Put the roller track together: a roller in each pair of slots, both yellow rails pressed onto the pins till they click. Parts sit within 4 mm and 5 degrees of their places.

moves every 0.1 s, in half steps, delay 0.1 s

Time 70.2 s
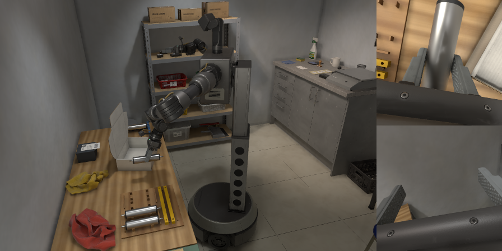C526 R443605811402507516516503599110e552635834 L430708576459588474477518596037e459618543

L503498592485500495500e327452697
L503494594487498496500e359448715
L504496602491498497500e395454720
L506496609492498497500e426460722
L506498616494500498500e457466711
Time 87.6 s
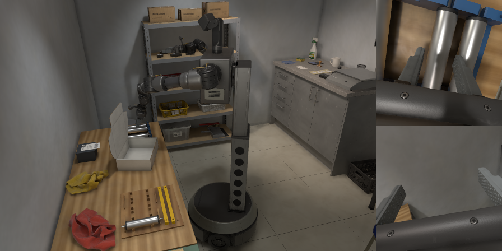C526 R443605812401507516516503599110e551635834 L394716703466594499477493597048e433623652

L573450434
L578472423498500499505e475464430
L574488411e480454439
L564498403496500499500e483462437
L552502393e485480423
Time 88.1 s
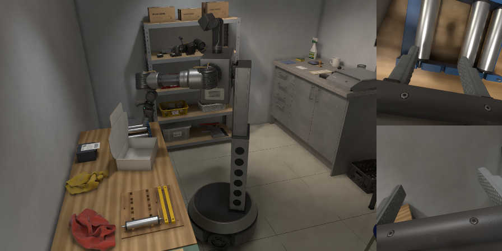C526 R443605811401507516516503599110e551636834 L410708686465594498477493597060e427615637

L544504388e490490417
L534502385
L528502383
L524502384496500499500
L521500385
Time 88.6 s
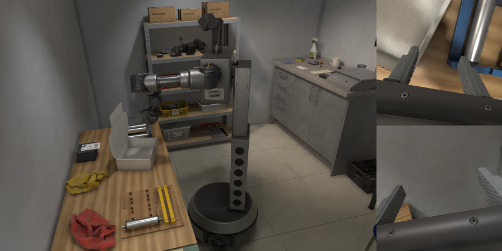C526 R443605811401507515516503599110e551636834 L419708658465594497477494597060e425611614

L520500384
L516500383e523494386
Re502496501 L514502382498500499500e533498380
L513500384e549508371
Re499504496 L511498384497500501500e559508368
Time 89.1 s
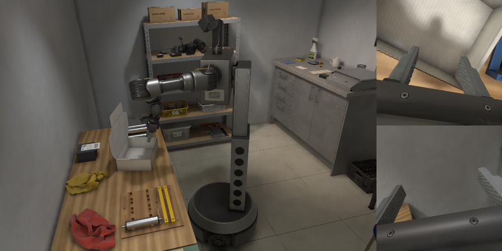C526 R443605812401507516516502599110e552634834 L424708626465594496477496597060e432611579

L511504384
L509498383497498501500
L511502384496500499500
L511500386490500499500
L510500387487500500500
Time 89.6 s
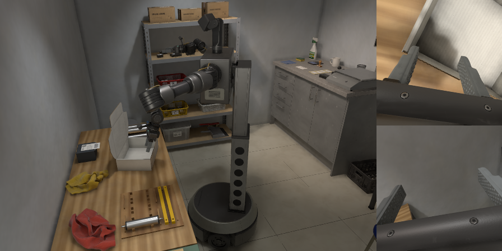C526 R443605811401507515516503599110e551635834 L427708596465593492477500597060e453612548

L510498387487500500500e585492429
L511498386492500499500e601490426
L511500384494500500500
L512500382494500500500
L514502382
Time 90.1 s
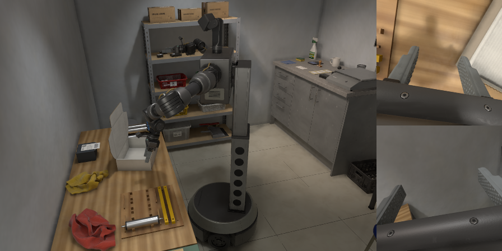C526 R443605811401507516516503599110e551635834 L429708570466593485477507597060e473611533

L513504384496500501500
L513506384
L513508384496500499500
L513510384
L514512387
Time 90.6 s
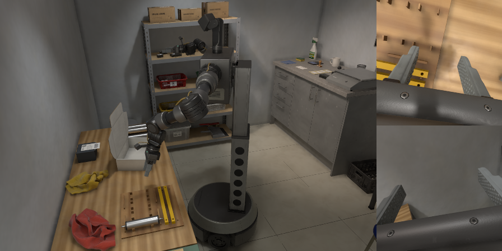C526 R443605811401507516516503599110e552635834 L433710538466593482477510597060e501612523

L515512385e556502491
L514512387e542506495
L514514387497500501500e528504497
L514516387e515500499
L514516387e500502500
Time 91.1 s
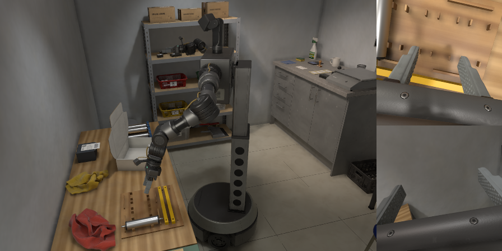C526 R443605811401507516516503599110e552635834 L437714508466592482477511597060e511612521

L513518391e485498501
L513518399e472494503
L512516413e463494504
L509512434e467498504
L505510453e471502505
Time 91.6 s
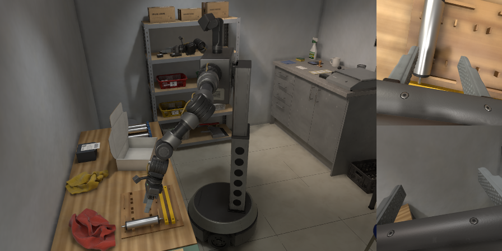C526 R443605811401507516516503599110e552635834 L440718486466592482477511597060e506612522

L502506475
hold
hold
hold
L491522495
L482544492
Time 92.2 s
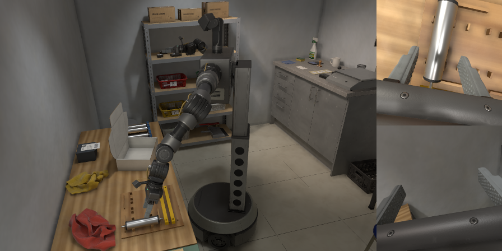C526 R443605811401507516516503599110e551635834 L440719481466592482477511597060e500613523

L478560491e436542523
L478560491e446552522
L486550491
L489534494
L495516496
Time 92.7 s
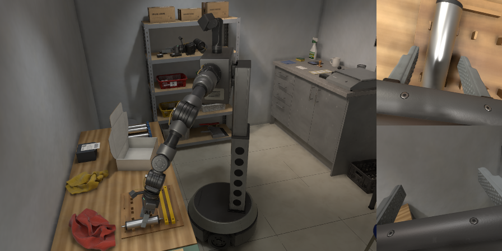C526 R443605811401507516516503599110e551635834 L435732479466592482477511597060e487624528

hold
hold
L502498501500500500460
L501500498500500500460
L501500498500500500460
